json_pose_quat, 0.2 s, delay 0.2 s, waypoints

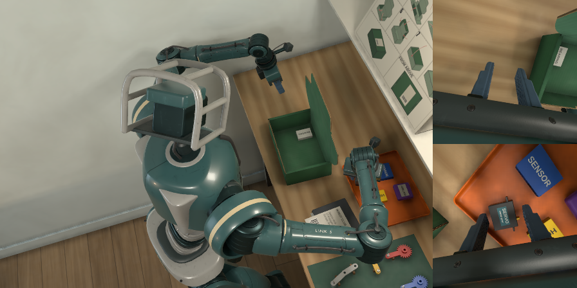R 517 -123 29, 21 17 -96, 64 -77 0, 54. L 489 294 122, 21 -13 -97, -34 -94 5, 35. Base. Camera -161 -821 1591, 19 57 -80, 85 -50 -16
{"right": {"position": [0.517, -0.123, 0.029], "rotation": [0.045, -0.931, -0.337, -0.129], "gripper": 0.054}, "left": {"position": [0.489, 0.294, 0.122], "rotation": [0.046, 0.977, -0.169, 0.118], "gripper": 0.035}, "base": [0.000, 0.000, 0.000]}

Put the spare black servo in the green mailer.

{"right": {"position": [0.517, -0.121, 0.022], "rotation": [0.046, -0.931, -0.338, -0.128], "gripper": 0.053}, "left": {"position": [0.489, 0.294, 0.123]}}
